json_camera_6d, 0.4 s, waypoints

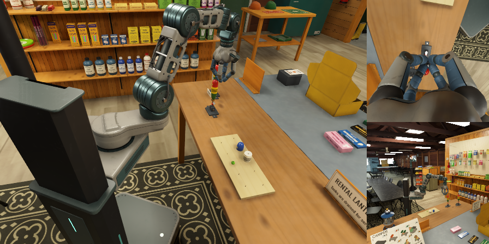R 188 -217 1078, -2 80 60, -91 -26 31, 9, tips 0 -14 157, 14 0 157, 0 15 157, -14 0 157. Base. Camera 1505, 2 -80 -60
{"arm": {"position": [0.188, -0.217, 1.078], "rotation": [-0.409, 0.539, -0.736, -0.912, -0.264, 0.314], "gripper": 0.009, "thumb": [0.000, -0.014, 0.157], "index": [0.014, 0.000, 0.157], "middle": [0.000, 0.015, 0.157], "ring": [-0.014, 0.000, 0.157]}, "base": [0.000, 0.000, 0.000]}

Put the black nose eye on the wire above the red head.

{"arm": {"position": [0.175, -0.256, 1.130], "rotation": [-0.197, 0.588, -0.785, -0.980, -0.141, 0.141], "gripper": 0.000, "thumb": [0.000, -0.008, 0.154], "index": [0.005, 0.000, 0.152], "middle": [0.000, 0.007, 0.153], "ring": [-0.005, 0.000, 0.153]}, "base": [0.000, 0.000, 0.000]}
